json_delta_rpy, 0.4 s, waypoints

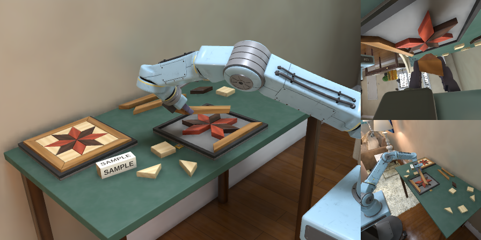R 654 120 115, -9 -67 -74, 98 -20 6, 29. Base. Camera -181 957 659, 65 -62 -44, -70 -71 -4

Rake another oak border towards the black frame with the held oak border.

{"arm": {"position": {"x": 17.4, "y": 21.6, "z": 55.4}, "rotation": {"roll": 14.6, "pitch": -6.5, "yaw": -11.4}, "grip": 0.28}, "base": {"forward": 0.4, "left": 0.0, "turn_left": 0.0}}
